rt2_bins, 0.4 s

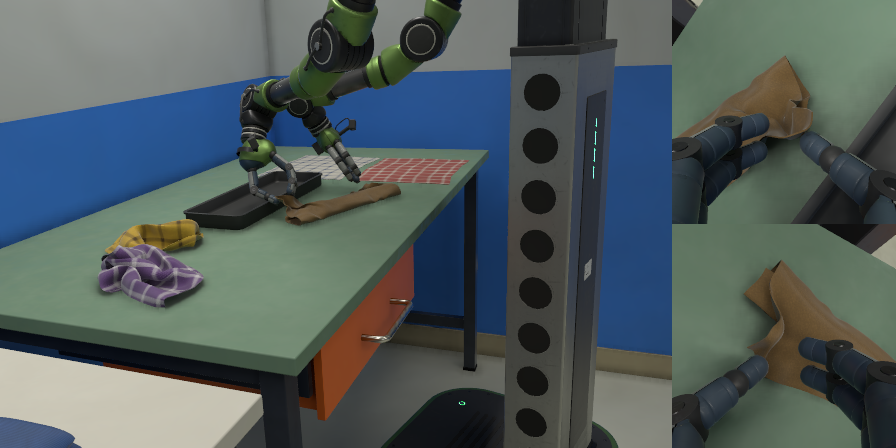R 438 -99 849, -68 9 -72, -38 80 46, 22, tips 0 -20 145, 12 19 146, -12 19 146. L 468 149 854, -67 10 -74, 59 67 -45, 23, tips 0 20 145, 12 -19 147, -12 -19 147. Base. Camera -498 1246 1204, 57 -77 -28, -81 -58 -5

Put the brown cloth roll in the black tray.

0 121 130 142 129 89 139 210 128 128 128 128 128 128 128 128 128 122 126 139 117 93 118 208 128 128 128 128 128 128 128 128 128 128 128 128
